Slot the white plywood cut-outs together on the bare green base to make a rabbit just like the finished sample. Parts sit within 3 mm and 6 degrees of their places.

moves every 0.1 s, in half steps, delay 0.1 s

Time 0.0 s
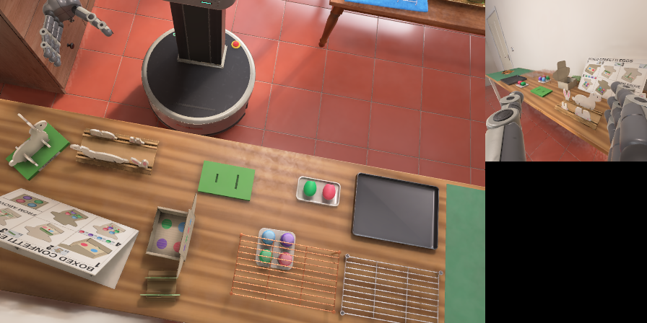C573 R393763421546507411411511455152t500408676i530590678m500590678r470590678e401668483

hold
Ri500503499r500503499
Ri500513494r500513494
Ri500520490r500520490
Ri500528483r500528483
Ri500522485r500522485
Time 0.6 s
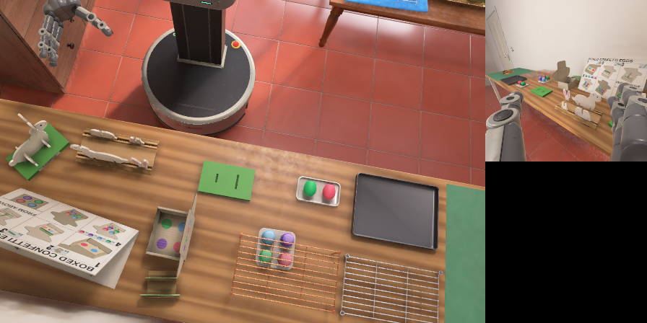C573 R393764421546507411411511455152t500408676i530606671m500590678r470606671e401668483

Ri500512491r500512491
Ri500506495r500506495
Ri500503497r500503497
hold
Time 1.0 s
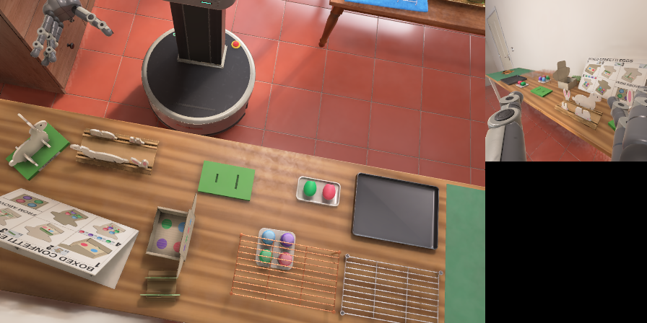C573 R393764421546507411411511455152t500407676i530623659m500590678r470623659e401668483

Ri500502498r500502498 B500500502
Ri500504496r500504496 B500500507
B500500514
Ri500504496r500504496 B500500521
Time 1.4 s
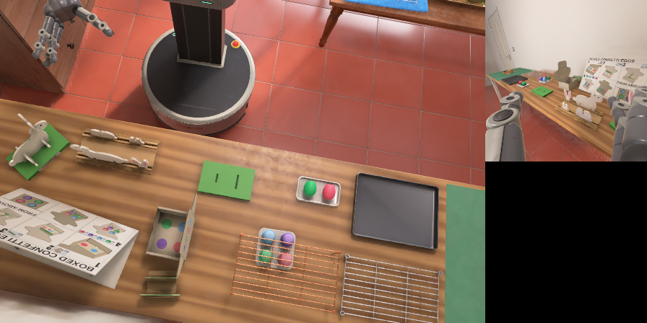C573 R394764420547507412412511454152t500407676i530622660m500590678r470622660e401668483

R502500499i500504496r500504496 B500500527
B500500533
Ri500503497r500503497 B500500539
B500500546
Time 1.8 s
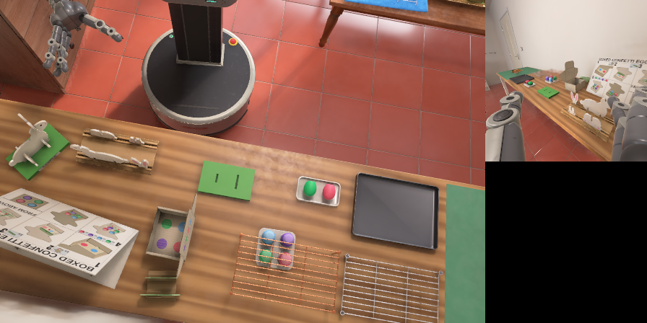C573 R403764413555507417417511446152t500407676i530622659m500590678r470622659e404668477

B500500551
R502500499i500503497r500503497 B500500556
B500500561
B500500565
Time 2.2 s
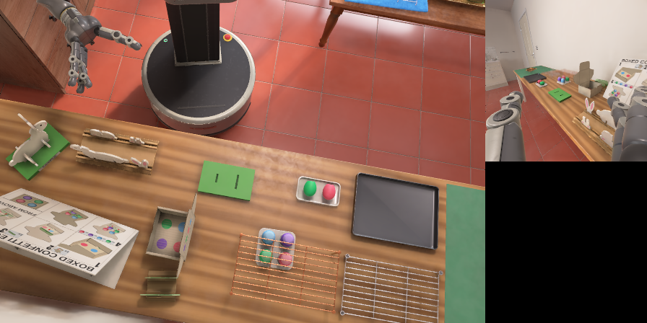C573 R421764403568507427427511433152t500407676i530621660m500590678r470621660e410668467

Ri500503497r500503497 B500500569
B500500572
B500500576
R502500499i500503497r500503497 B500500578
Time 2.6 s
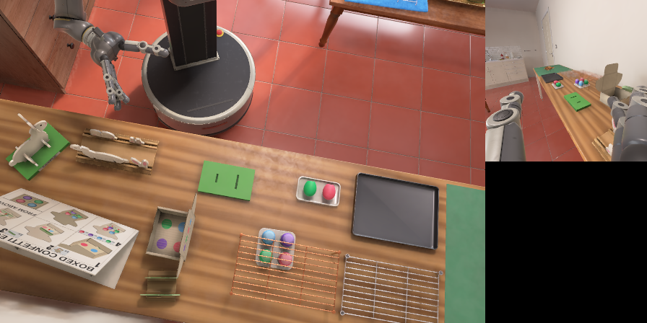C573 R446764395582507443443511419152t500407676i530620661m500590678r470620661e421668455

B500500580
Ri500503497r500503497 B500500581
Ri500503497r500503497 B500500582
Ri500506494r500506494 B500500583
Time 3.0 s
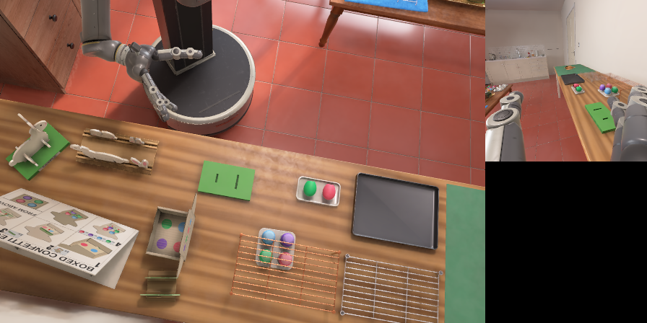C573 R476764392594507466465511407152t500407676i530618663m500590678r470618663e437668444

B500500582
B500500582
B500500580
B500500578
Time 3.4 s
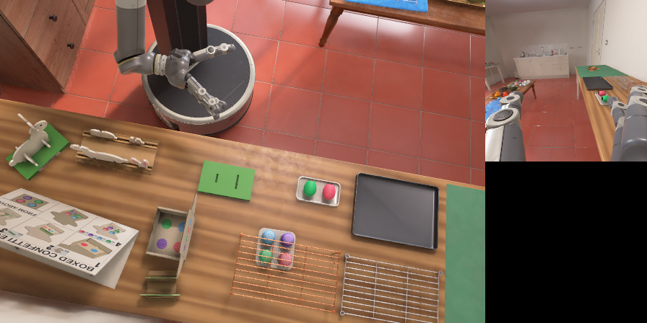C573 R506764397599507490490511401152t500407676i530619662m500590678r470619662e455668438

B500500576
B500500573
B500500569
B500500564
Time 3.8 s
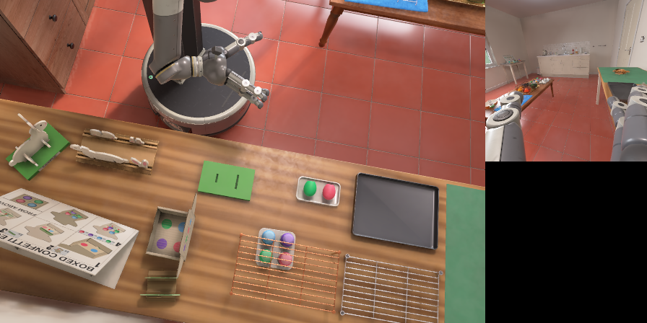C573 R532764408599507514513511401152t500407676i530619662m500590678r470619662e474668436

B500500560
B500500556
B500500551
R497500499 B500500545
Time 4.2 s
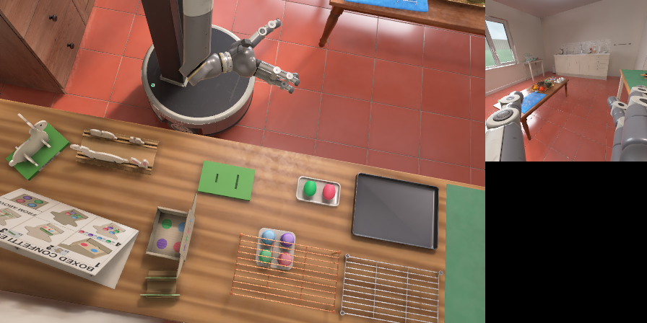C573 R550764421595507531530511405152t500407676i530619662m500590678r470619662e488668438

B500500539
B500500533
B500500526
B500500520
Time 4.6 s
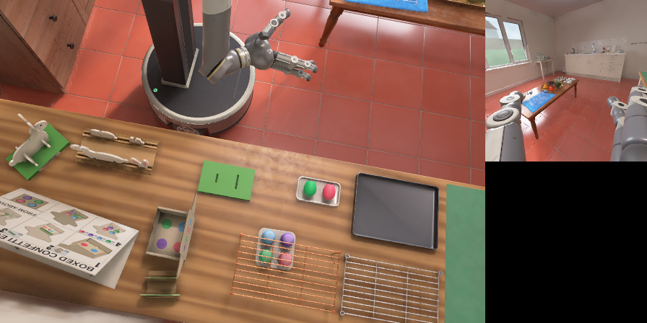C573 R560764431590507542541511410152t500407676i530619662m500590678r470619662e497668440

B500500514
R499498498 B500500507
B502500500
B506500495
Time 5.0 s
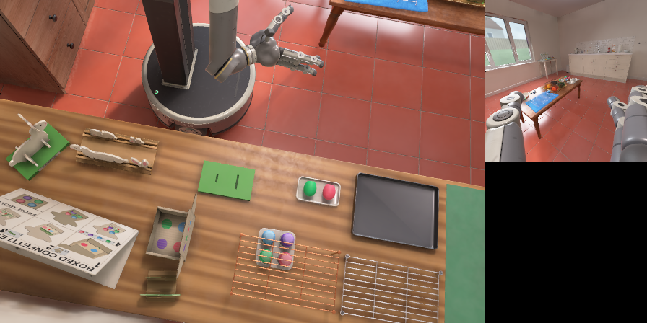C573 R563763434589507545544511411152t500407676i530619662m500590678r470619662e500668442

B513500491
B519500487
B525500483
B531499478
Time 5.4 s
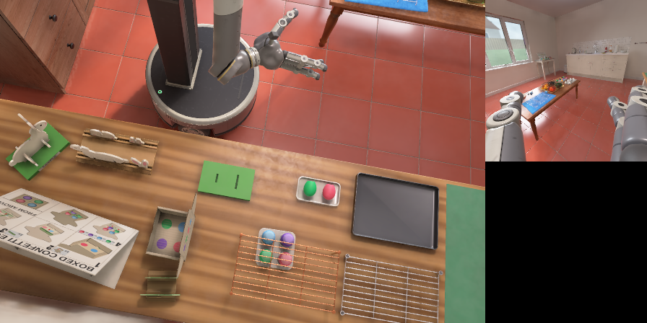C573 R567763430590507542542511410152t500407676i530619662m500590678r470619662e504668440

R500502500 B537499474
B543499473
B548499470
R502500499 B552498466
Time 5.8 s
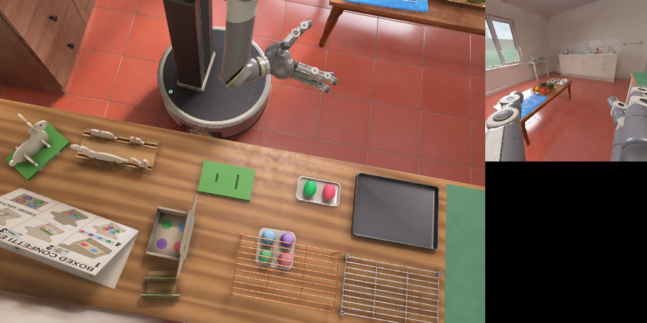C573 R577764419593507535534511407152t500407676i530619662m500590678r470619662e514668435

B556498463
R499500498 B560498462
B563498460
B566497457
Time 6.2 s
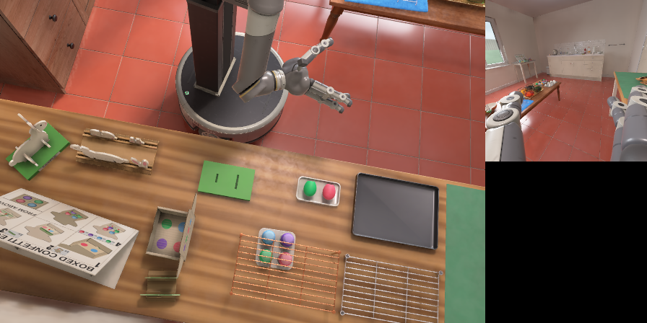C573 R590764401597507524523511403152t500407676i530619662m500590678r470619662e529668425

B568497455
B570497456
B571497455
B571497454
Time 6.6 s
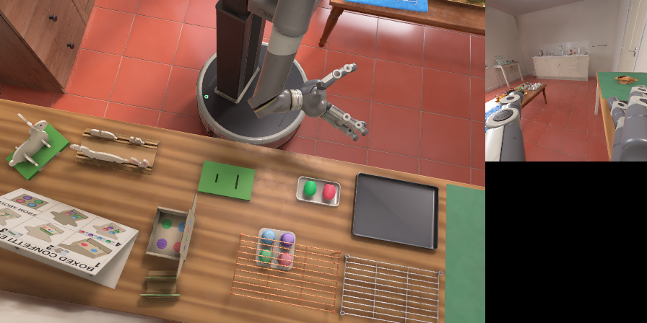C573 R603764379599507510509511401152t500407676i530619662m500590678r470619662e546668411

B571497454
B571497454
B569497455
B567497457
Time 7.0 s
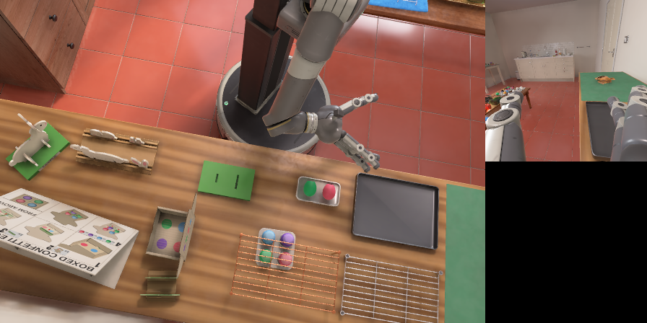C573 R613764353600507495495511401152t500407676i530619662m500590678r470619662e561668394

B565497459
B562497460
B559497463
B555498466
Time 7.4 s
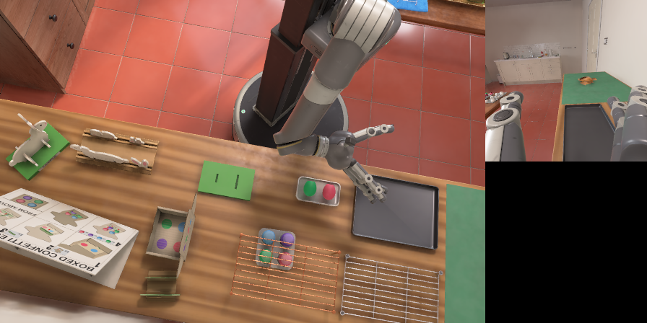C573 R619764330598507482482511402152t500407676i530619662m500590678r470619662e573668376

B550498469
B545498471
B541498475
B535499479
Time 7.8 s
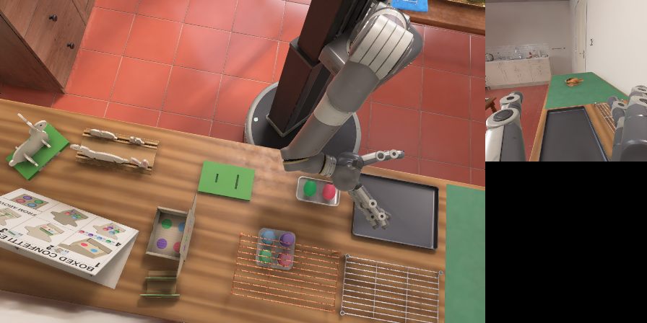C573 R621764311596507473472511405152t500407676i530619662m500590678r470619662e580668361

B529499483
R501498502 B523499485
B517499489
B511499494
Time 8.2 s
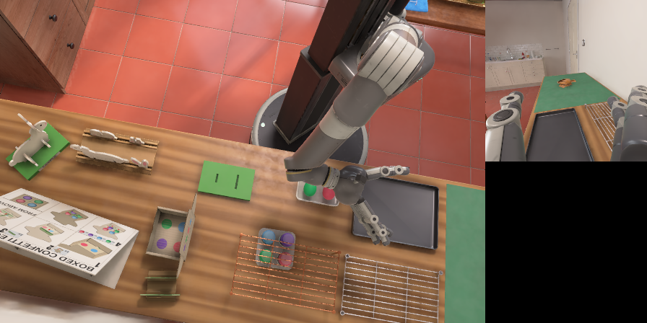C573 R622764301594507468467511406152t500407676i530619662m500590678r470619662e584668352

hold
hold
hold
hold
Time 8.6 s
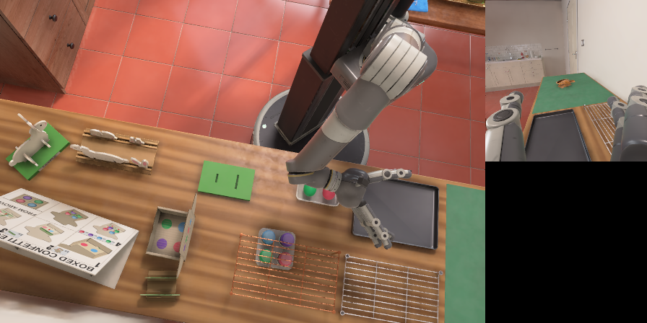C573 R623763300594507468467511406152t500407676i530619662m500590678r470619662e586668350

hold
hold
hold
hold
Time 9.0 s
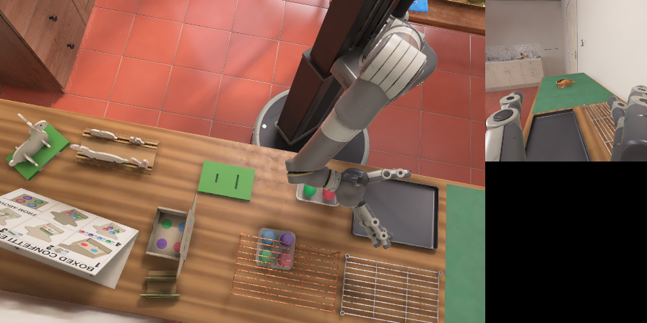C573 R623763299594507467466511406152t500407676i530619662m500590678r470619662e585668350

hold
R492500497501510502500t500507500m500493500
R482500492501522504500t500512500m500488500
R469500493500530506500t500511500m500489500
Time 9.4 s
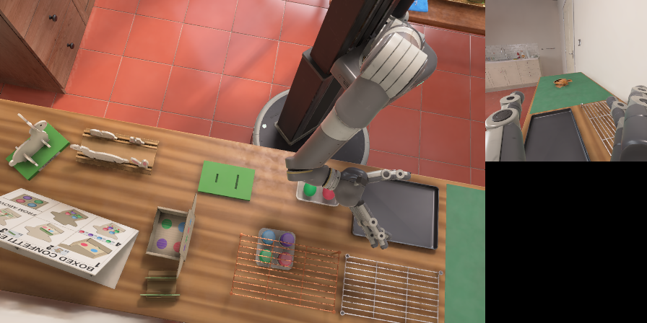C573 R621764299592508462461511409151t500411677i530619662m500586679r470619662e586667351

R459500495500534506500t500509499m500490499
R451500496502536506500t500507499m500489499
R445502496505536507500t500507500m500489500
R437504499505536507500t500507500m500488500
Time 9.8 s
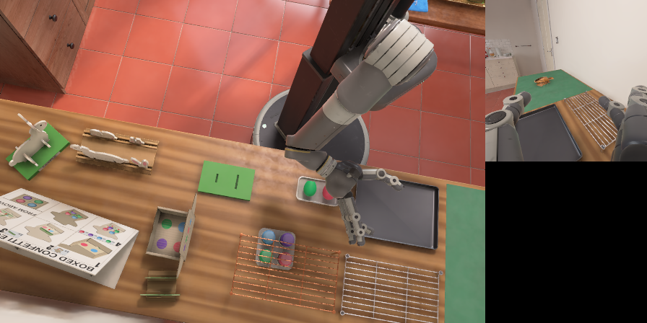C573 R611764297579513440438510422124t500423676i530619662m500571678r470619662e587663355

R432504504502536506500t500507500m500488500
R425504507502536506500t500508500m500488500
R419506509504536505500t500508499m500488500
R416506510506538504500t500508499m500488500
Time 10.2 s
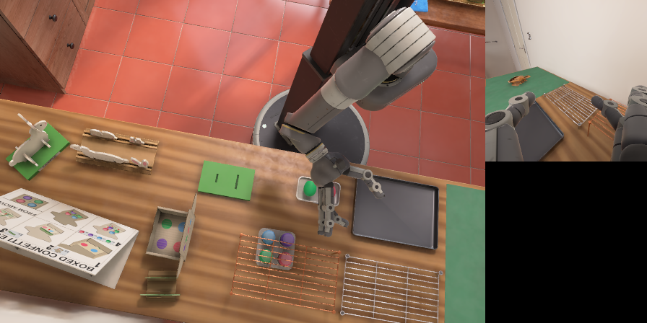C573 R595765297558517421419509442102t500431676i530619662m500557678r470619662e587660360

R412508512506538504500t500509500m500488500
R406508514506536504500t500509500m500488500
R403508516506536504500t500510500m500488500
R402510518506536504500t500510500m500488500
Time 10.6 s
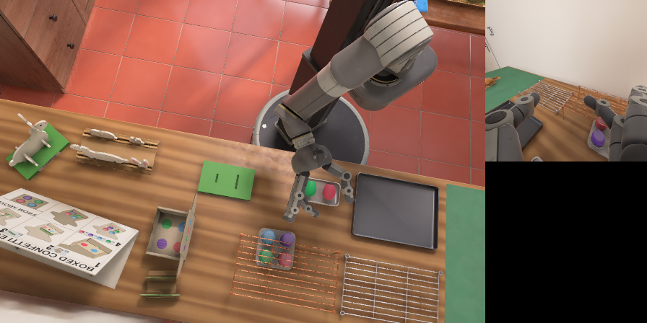C573 R574767300534522409406509467078t500441676i530619662m500542678r470619662e585659363

R402510520506536504500t500510500m500488500
R401510521508536503500t500512500m500488500
R401510523508534503500t500512500m500488500
R402512524505534502500t500512500m500495500
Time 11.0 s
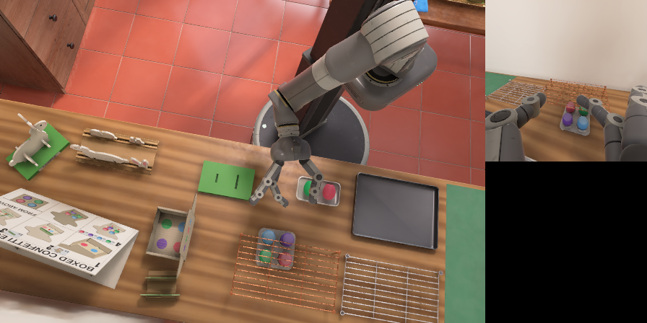C573 R551769305508528404400507494052t500453676i530619662m500528678r470619662e584659363

R402512524507534501500t500512500m500495500
R403512526507534501500t500512500m500496500
R403512526507534501500t500512500
R401514527506534500500t500512500m500498500
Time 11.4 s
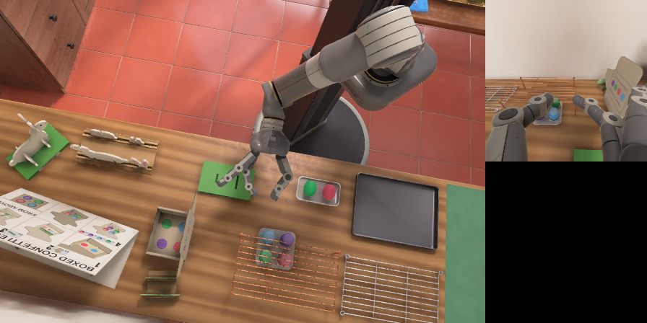C573 R528772311484532407402506519032t500466676i530619662m500521678r470619662e582661362

R404514528506534500500t500503499m500494498
R404514530506534500500t500511496i500503498m500481492r500503498
R404514530506534500500t500502500i500506495m500499500r500506495
R405516532508536499500t500509498i500503497m500492497r500503497
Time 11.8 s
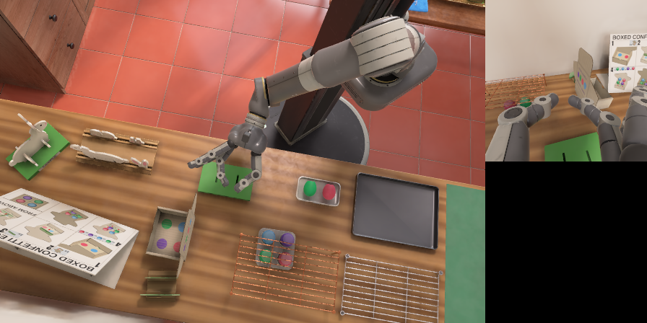C573 R506775318462536415410506543010t500476674i530620661m500510674r470620661e579665359

R407516531508536499500t500499502i500504497m500511504r500504497
R408516533508536499500t500500501
R406518534507538497500
R408518535506538498500e493522481
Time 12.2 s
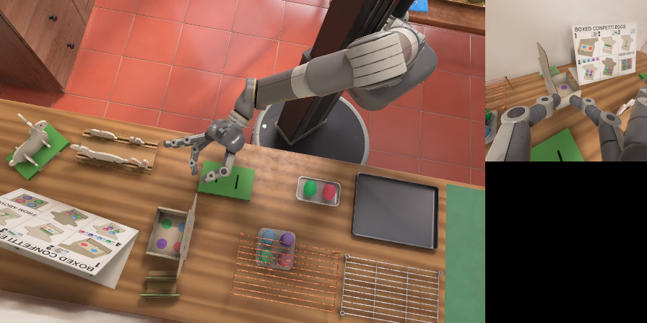C573 R484779326442541430424505565017t500478675i530624657m500518677r470624657e578669354

R411518536506538498500
R414520537507538497500
R417520536507538495500
R424520535507538495500
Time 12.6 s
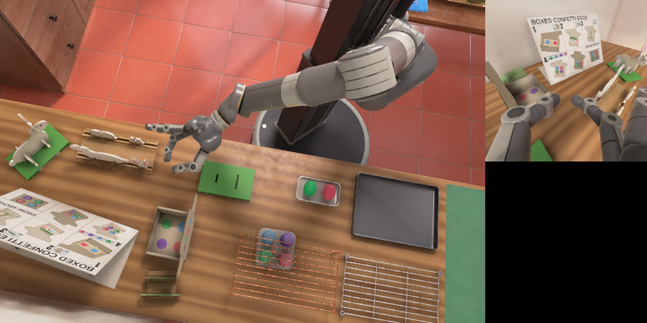C573 R464783335426545450445504584019t500477675i530624658m500520678r470624658e575675350

R428522536507538495500
R434522533504538494500e491532478
R440522533504538494500e495542467
R446522532504538494500e505556453
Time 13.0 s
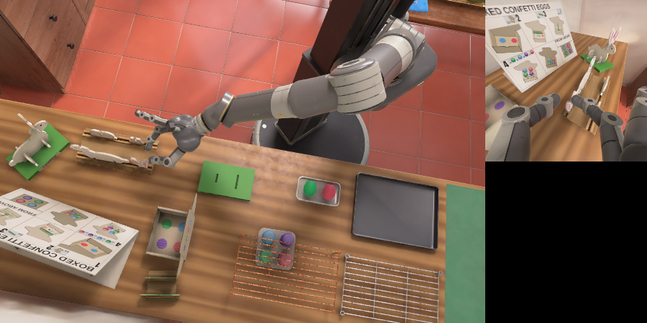C573 R447788344418550474471503596019t500477675i530624658m500520678r470624658e572682346

R451524528504538494500e507566448
R456526531504538494500e505568453
R461526533504536494500e498566464
R469532536502534495500e491564473
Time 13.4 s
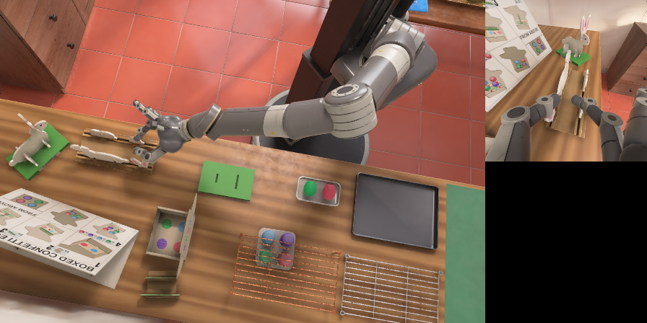C573 R437794353417555498499502600019t500477675i530624658m500520678r470624658e572694338

R479538539503530497500
R495538535503520497500
R509530527
R510516515500502500500e506522487
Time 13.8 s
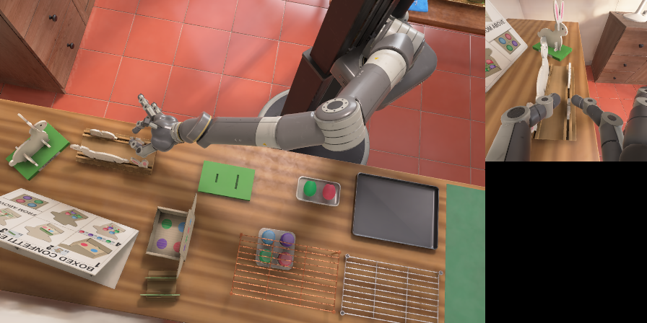C573 R433801361419558514517500598019t500477675i530624658m500520678r470624658e569705334

Re506516489
hold
R498500501
R498502501
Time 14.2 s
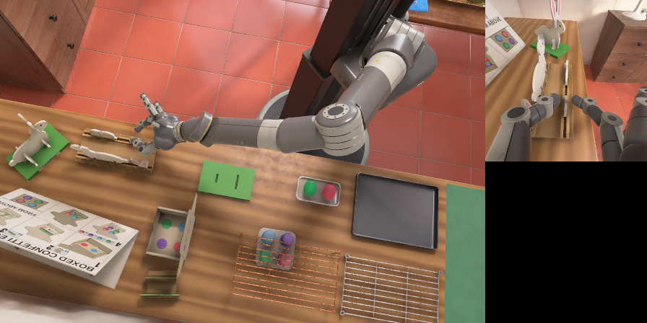C573 R434803362419558514518500598019t500477675i530624658m500520678r470624658e570708333

R496518501
R494534502503500501500
R496542501
R500544500500500500500e499550487
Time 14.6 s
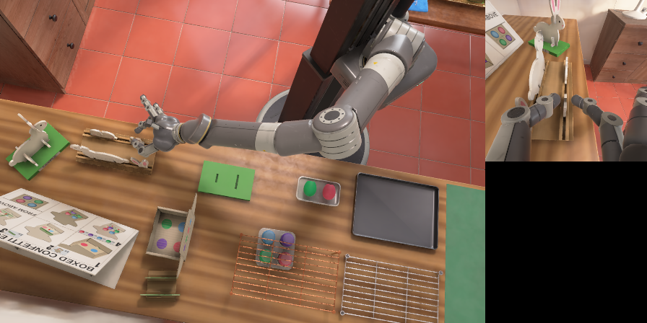C573 R433808363419557515518499598019t500477675i530624658m500520678r470624658e569712332

R500534500e502544488
R500524500e503530492
R503512501e502518495
hold
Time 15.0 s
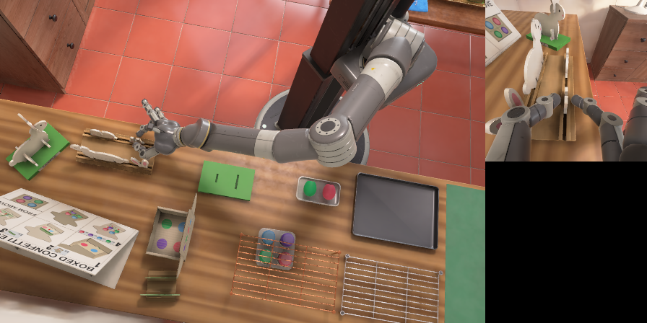C573 R433815363419557515518500598019t500477675i530624658m500520678r470624658e569721330

hold
R500500500t500503500m500496500
Rt500504500
Rt500504500m500495500
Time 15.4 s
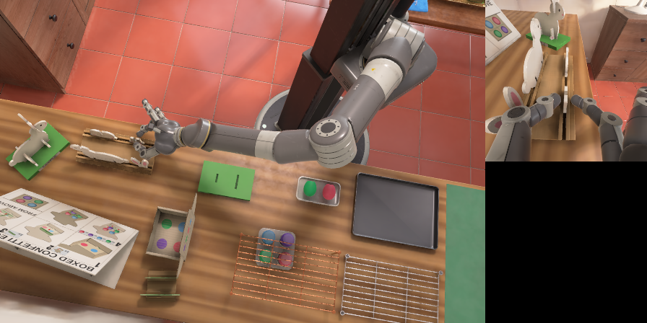C573 R433815363419557515518500598016t500478676i530624658m500518678r470624658e569722329

Rt500504500m500495500
Rt500504500m500495500
Rt500504500m500495500
Rt500504500m500495500
